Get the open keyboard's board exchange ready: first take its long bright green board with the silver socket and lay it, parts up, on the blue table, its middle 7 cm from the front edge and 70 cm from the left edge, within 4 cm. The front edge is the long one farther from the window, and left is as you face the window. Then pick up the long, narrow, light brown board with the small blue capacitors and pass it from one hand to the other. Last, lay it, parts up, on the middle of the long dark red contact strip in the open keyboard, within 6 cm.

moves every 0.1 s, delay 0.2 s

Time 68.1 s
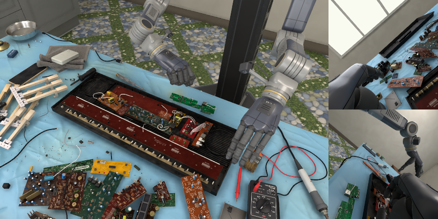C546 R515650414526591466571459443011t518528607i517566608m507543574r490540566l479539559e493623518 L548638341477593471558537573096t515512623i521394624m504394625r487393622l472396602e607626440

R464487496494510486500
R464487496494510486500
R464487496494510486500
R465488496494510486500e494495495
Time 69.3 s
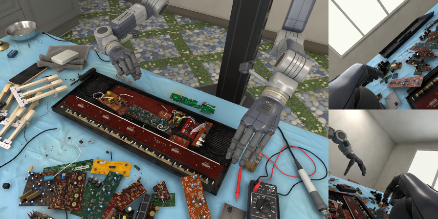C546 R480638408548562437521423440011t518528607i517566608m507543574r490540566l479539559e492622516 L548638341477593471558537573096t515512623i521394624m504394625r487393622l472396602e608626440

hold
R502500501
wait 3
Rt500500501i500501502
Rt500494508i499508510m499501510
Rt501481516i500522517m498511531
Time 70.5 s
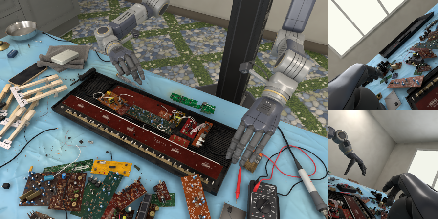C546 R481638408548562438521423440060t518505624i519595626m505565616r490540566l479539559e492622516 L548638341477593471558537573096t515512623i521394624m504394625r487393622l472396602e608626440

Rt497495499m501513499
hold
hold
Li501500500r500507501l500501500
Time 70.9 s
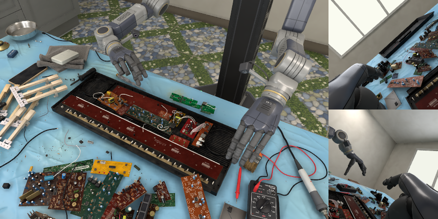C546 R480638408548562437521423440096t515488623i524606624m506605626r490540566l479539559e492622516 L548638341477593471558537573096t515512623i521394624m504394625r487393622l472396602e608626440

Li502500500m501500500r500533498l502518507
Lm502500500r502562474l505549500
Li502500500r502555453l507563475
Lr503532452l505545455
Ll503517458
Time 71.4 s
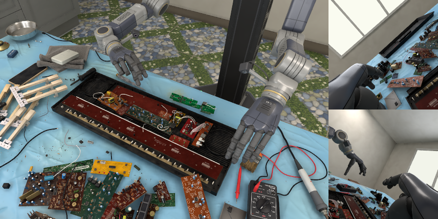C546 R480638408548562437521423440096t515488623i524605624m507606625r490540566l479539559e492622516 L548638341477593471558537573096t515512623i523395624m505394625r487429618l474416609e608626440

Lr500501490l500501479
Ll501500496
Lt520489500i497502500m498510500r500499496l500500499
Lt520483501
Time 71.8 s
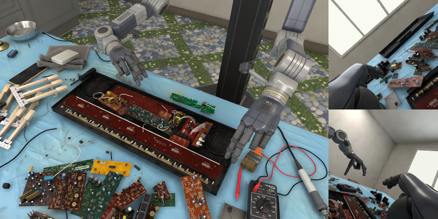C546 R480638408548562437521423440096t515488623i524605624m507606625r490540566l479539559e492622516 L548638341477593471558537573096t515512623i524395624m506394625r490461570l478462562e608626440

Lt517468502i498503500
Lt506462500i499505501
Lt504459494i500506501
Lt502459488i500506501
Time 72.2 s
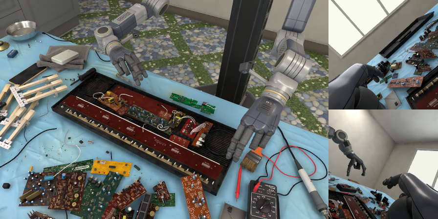C546 R480638408548562438521423440096t515488623i524605624m507606625r490540566l479539559e492622516 L548638341477593471558537573080t534495625i521397624m504403625r490460567l478462561e608626440

Lt501462482i500503500
Lt500467477
Lt499474476
Lt498483479
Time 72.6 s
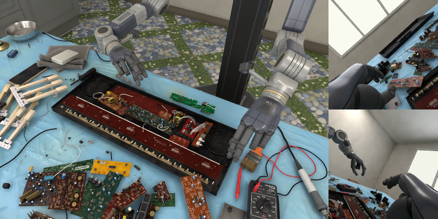C546 R480638408548562438521423440096t515488623i524605624m507606625r490540566l479539559e492622516 L548638341477593471558537573026t537445615i521404626m504404625r490460567l478462561e608626440

hold
Lt498496494
hold
L498502501
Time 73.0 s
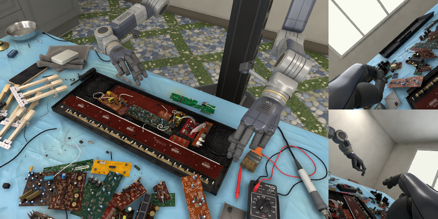C546 R480638408548562437521423440096t515488623i524605624m507606625r490540566l479539559e492622516 L548638341477593471558537573000t536418589i521404625m504404625r490460567l478462561e608626440

L493506501
L486514502t501501499
L477523503t504501498
L470529503
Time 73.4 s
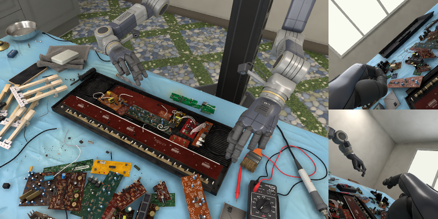C546 R481638408548562437521423440096t515488623i524605624m507606625r490540566l479539559e492622516 L547639341477593471558537573000t535416587i521404625m504404625r490460567l479462561e607626441

L468531503t504500498
L470530503t504499498
L475527502t504499498
L483522502t504499498
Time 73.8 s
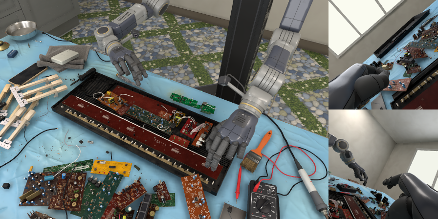C546 R480638408548562438521423440096t515488623i524605624m507606625r490540566l479539559e492622516 L535652342477593471558537573000t539417585i521404625m504404625r490460567l478462561e603625441

L491514501t504499497
L497507500t504499497
Lt504499497
L501500501t503499498
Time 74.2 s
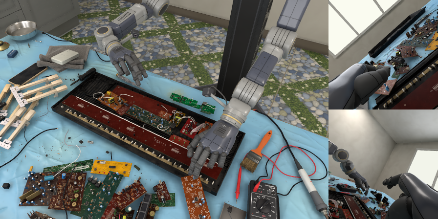C546 R480638408548562437521423440096t515488623i524605624m507606625r490540566l479539559e492622516 L526662343477593471558537573000t544416583i521404625m504404625r490460567l478462561e599623439

Lt503499498
Lt503499498
L501501501t502499498
L501504501
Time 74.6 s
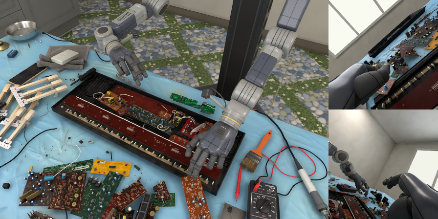C546 R480638408548562437521423440096t515488623i524605624m507606625r490540566l479539559e492622516 L526662343477593471558537573000t549414579i521404625m504404625r490460567l478462561e599623439

L501508500
L501510500
L502511501
L501508501
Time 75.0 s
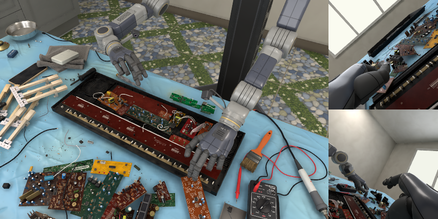C546 R480638408548562437521423440096t515488623i524605624m507606625r490540566l479539559e492622516 L526665343477593471558537573000t551413577i521404625m504404625r490460567l478462561e599623439

L501505501
L502501503
L505499506500501500500
L506498509
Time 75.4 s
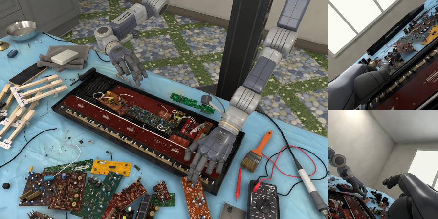C546 R480638408548562437521423440096t515488623i524605624m507606625r490540566l479539559e492622516 L526669343477593471558537573000t551413577i521404625m504404625r490460567l478462561e599622439

L508497511
L509496513
L510495513
L510496514
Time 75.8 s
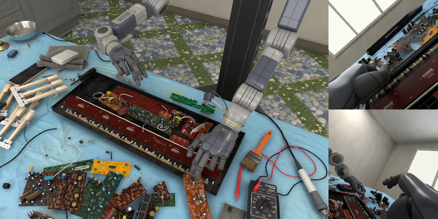C546 R480638408548562437521423440096t515488623i524605624m507606625r490540566l479539559e492622516 L529668346477593471558537572000t551413577i521404625m504404625r490460567l478462561e602625442

L509496513
L507497510
L504495506
L501490502
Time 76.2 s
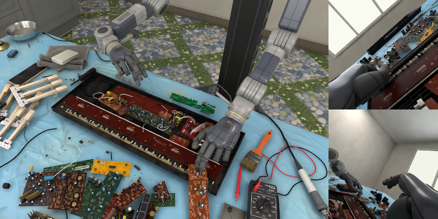C546 R480638408548562437521423440096t515488623i524605624m507606625r490540566l479539559e492622516 L533666352477593471558537572000t551413577i521404625m504404625r490460567l478462561e606629448

L500488499
hold
hold
hold
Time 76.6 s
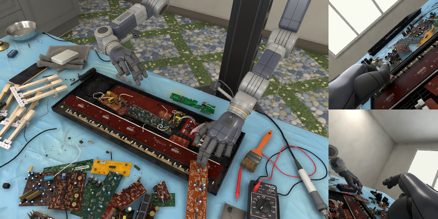C546 R480638408548562438521423440096t515488623i524605624m507606625r490540566l479539559e492622516 L533663353477593471558537572000t551413577i521404625m504404625r490460567l478462561e606630449

L501495503497498502500t505514517i503507500m502507500l501499499
L500491506493496504500t497535535i503512500m502512500
L499490509490494506500t471555543i502512500m502512500
L498489509488492508500t460549532i500512500m501512500l500500499
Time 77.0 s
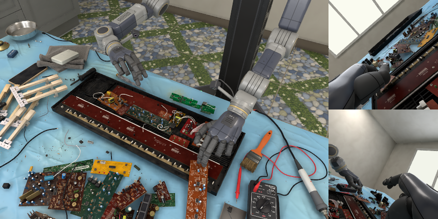C546 R480638408548562438521423440096t515488623i524605624m507606625r490540566l479539559e492622516 L533662353476592469557539572000t552415580i522405625m504405625r490460567l479461561e607630450

L496493505489492508500t466531515i500512500m500512500
L494496499490493506500i500512500m500512500
R501499500 L493499496490495505500t495502500i500501500m500502500
L494496493491496504500t500493498i500500499m500500499r500500498l501500499
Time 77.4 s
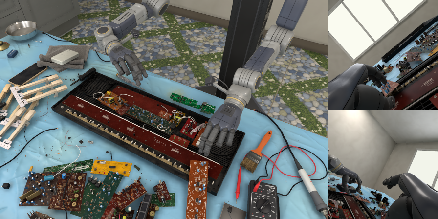C546 R481638408548562437521423440096t515488623i524605624m507606625r490540566l479539559e492622516 L532658355471583452544556570035t520471624i523422625m506421625r490460567l479461560e606632460

L497496493493496503500t500501500i500505500m500505500r500500499l501500500
L496504501496498503500t500495498i500506499m500506499
L495509504498499502500t501487496i499509499m500509498r500500498l500499498e464481511
L497505500497497502500t502478492i499511497m500510496r500500497l500500497e464478506
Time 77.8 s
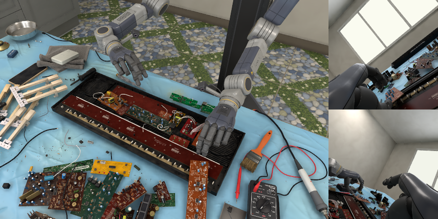C546 R481638408548562438521423440096t515488623i524605624m507606625r490540566l479539559e492622516 L529656352469574440535568565029t516470624i524426625m506426625r490460565l479461559e592628467

L496503500496497503500t501486496i499507499m500507498l501500497e468477501
L496507499496497502500t499515504i501497501m500497502r500500502l500500502e477481494
L496511497497497502500r500500502l500500502
L498511492i501494502r500500502
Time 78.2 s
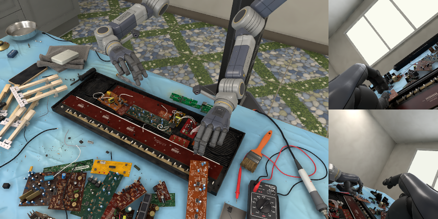C546 R480638408548562437521423440096t515488623i524605624m507606625r490540566l479539559e492622516 L526659353468569435531572562000t517454618i523439623m506438622r490460563l479461556e578620470

L497508489r500500501l500500501
L496504488
L496501488
L497499490
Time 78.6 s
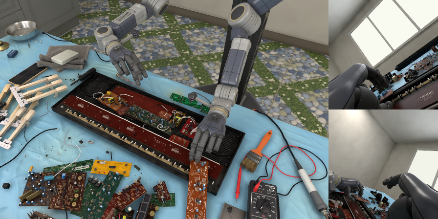C546 R480638408548562437521423440096t515488623i524605624m507606625r490540566l479539559e492622516 L523663350468567433528574561027t515474624i524432625m506432625r490460565l478461559e573615464

L498499493
L499499496
L501499499
hold
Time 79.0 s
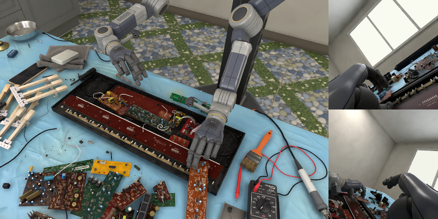C546 R480638408548562437521423440096t515488623i524605624m507606625r490540566l479539559e492622516 L521663345468567433528574561028t515474624i524431626m506432625r490460566l478461559e573613457

hold
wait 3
L502500501
hold
hold
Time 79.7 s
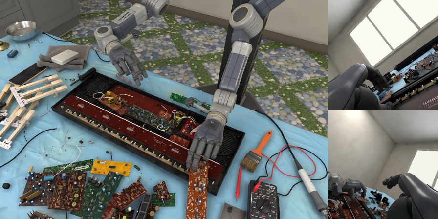C546 R480638408548562437521423440096t515488623i524605624m507606625r490540566l479539559e492622516 L521664345468567433528574561028t515474624i524431626m506432625r490460566l478461559e573613457

hold
Lt500494500i500506500m500504500
hold
Li500506500m500504500
Lt500496500i500506500m500504500
Lt500496500i500506500m500504500
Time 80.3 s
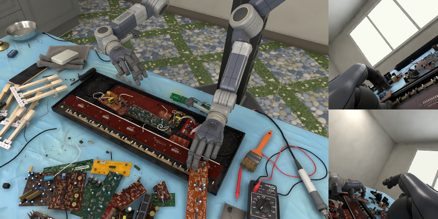C546 R480638408548562437521423440096t515488623i524605624m507606625r490540566l479539559e492622516 L521664345468567433528574561020t515470624i524436626m506435625r490460566l478461559e573613457

Lt500496500i500506500m500504500
Lt500496500i500506500m500504500
Lt500496500i500506500m500504500
Lt500499500m500504500
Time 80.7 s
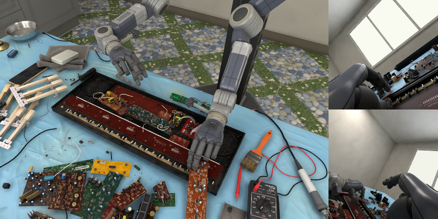C546 R480638408548562437521423440096t515488623i524605624m507606625r490540566l479539559e492622516 L521664345468567433528574561010t515466624i524442626m506439625r490460566l478461559e573613457

Lt500501500i499501499m500505500
Lm500505500
Lm500505500
Lt500494498i500504499m500501499
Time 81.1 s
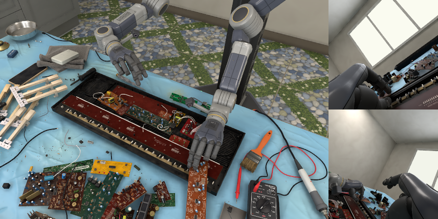C546 R480638408548562437521423440096t515488623i524605624m507606625r490540566l479539559e492622516 L521664345468567433528574561005t515465625i524447626m506444625r490460566l478461559e573613457

Lt501482494i499509497m500505497r500500498l501500499
Lt502473489i497513495m499509494r500500497l501500497
Lt503472488i496514494m499513493
Lr500500497
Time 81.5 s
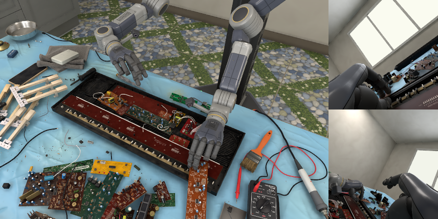C546 R480638408548562437521423440096t515488623i524605624m507606625r490540566l479539559e492622516 L521664345468567433528574561003t515464624i524448625m506446625r490460566l478461559e573613457

Lr500500497l501499498
Ll501499498
Lt505474488m496513492r500500497l500499498
hold
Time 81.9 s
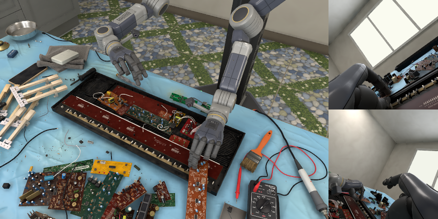C546 R480638408548562437521423440096t515488623i524605624m507606625r490540566l479539559e492622516 L521663345468566432528575560000t514463624i522449625m509446625r490460562l479460556e573613457

Rt500512501i500492501m500492500 L502499500m497514492r500499497l500500498
Rt500517501i500488501m500488500 L502497500500500500500
Rt500515501i500489500m500488500 L502493502499500501500r500499498l500499498
Rt500513500i500494499m500488500 L502488503498500501500
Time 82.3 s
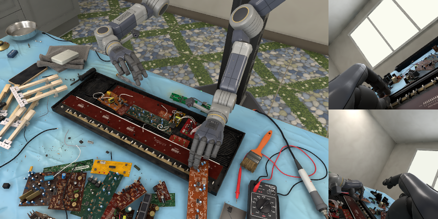C546 R480638408548562437521423440096t515490624i524604625m506604625r490540566l479539559e492622516 L521663345468566432528575560000t514463624i522449625m506446624r490460559l478460554e573613457

Rt500514500i500493499m500488500 L502482504496500502500
Rt500513500i500489500m500488500 L503476506493501503500t505475489r500499499l500499499
Rt500512500i500489500m500488500 L505472508491502505500
Rt500510500i500489500m500488500 L506467510489502506500e503506514
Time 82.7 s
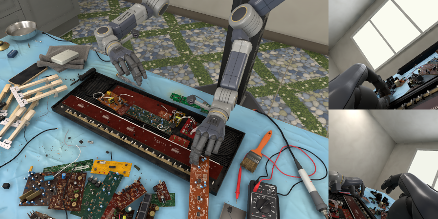C546 R480638408548562437521423440065t515510624i524591626m506588625r490540566l479539559e492622516 L522658346466562429526578556000t514461623i522449625m509447624r490459557l478459552e573614460

Rt500509500i500488500m500488500 L506465511487502507500r499499499
Rt500507500i500488500m500490500 L505465511486503507500
Rt500502500i500494500m500495500 L505468513488505506500t504478490i498514493
Rt500502500i500494500m500497500 L504472516491508505500
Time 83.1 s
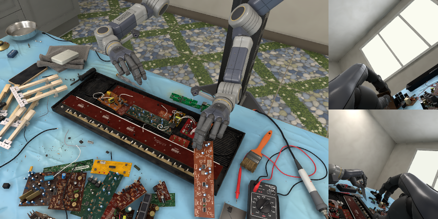C546 R480638408548562437521423440036t515523624i524576626m506573625r490540566l479539559e492622516 L523644349460547422521588542000t515460623i522448625m509447624r490458556l478458551e575617467

R502499500499501499500t500503499i500497499m500498499 L503479520494512504500
R504498499498502497500t500501500i500497500m500499500 L501485524497515502500i495512495m496514492r500499500e525518508
R507498498498504495500t500504499i500497499m500498499 L500488526499517501500e528517506
R510497496497506492500t500499500i500500501m500500501 L499489527499518500500e529516502
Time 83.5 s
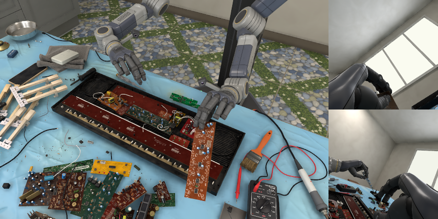C546 R480638408548561437520422440025t515527624i524567625m506567625r490540566l479539559e492622516 L524632356447533422518595527000t516460623i526449625m509447624r489457556l478458551e582623472

R512495495495507489500 L499490527500518500500t505478491i496515493m500511494
R514495494494508487500i500501500 L499489526500518501500
R515495493494510486500 L498489526500518501500
R515496493494510486500 L498490527500519500500
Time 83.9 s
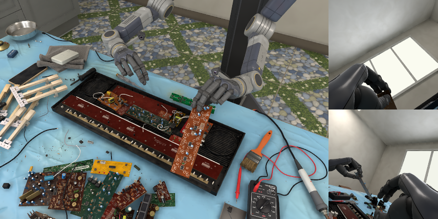C546 R484636406549552430506418443023t515528624i524566626m506566625r490540566l479539559e498626518 L523627369428532438525595520000t516460623i524447626m505448624r490457556l478458551e595631474

R515496494493509487500 L499490527500519500500t502478490m497512492
R515495494494509487500 L499490527500518500500
R515495493494509487500 L497490526500517501500
R514496494494509487500 L497490524500517501500m503507496
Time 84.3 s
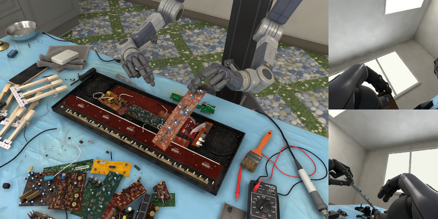C546 R490634402548535419481414452024t515527624i524566625m506567626r490540566l479539559e510632519 L521623381414532461529595513000t517460623i525448626m506448625r490457556l478458551e603633472

R512497496496508489500 L498491521500515500500
R508498497497505493500 L499494515500510500500
R505498498498503496500 L500496509500506500500t501478490i494516492m501510495
Le494498499
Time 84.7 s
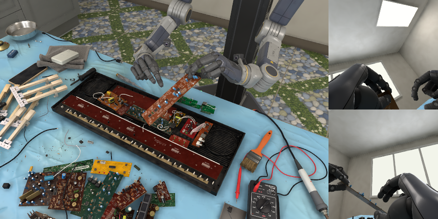C546 R496632399541520411459417462024t515527624i524566625m506567626r490540566l479539559e519634520 L520619392407532483531595506000t517460623i525448626m504448624r490457556l478458551e603633470

hold
hold
hold
hold
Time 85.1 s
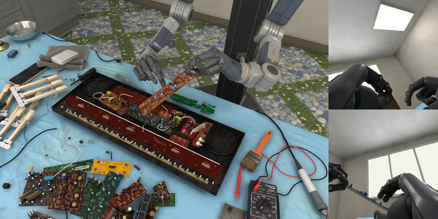C546 R497631399540517410455418465024t515527624i524566625m506567626r490540566l479539559e520635520 L519618395406532488532595504000t517460623i526448625m506447625r490457556l478458551e602633470

hold
L500499501
L499499501
hold
Lt500479490i493516492m499511493
hold
